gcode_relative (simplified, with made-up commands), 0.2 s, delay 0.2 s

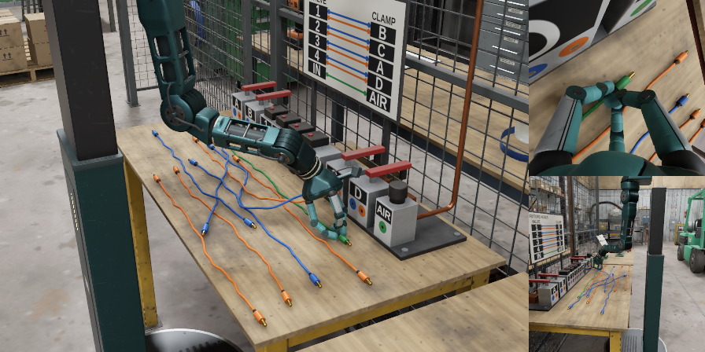R 380 -297 838, 13 -54 -83, -87 -46 16, 8, tips 0 -13 152, -10 -6 133, -10 6 152. Base. Camera -299 -1374 1605, 37 82 -44, 91 -42 -2

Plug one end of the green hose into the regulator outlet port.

G91 G1 X0.0 Y0.0 Z0.0 A0.0 B0.0 C0.0 S6.6
M100 (thumb) 0.0 9.1 -7.3
M100 (middle) 5.7 -3.1 -5.2
